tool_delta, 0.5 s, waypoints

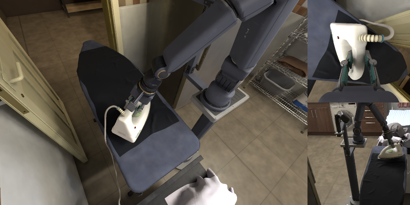R -48 469 313, -40 92 -2, -84 -36 41, 31. Camera 1490, 7 80 59, 100 -8 0

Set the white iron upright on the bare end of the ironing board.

R555378469483484549469
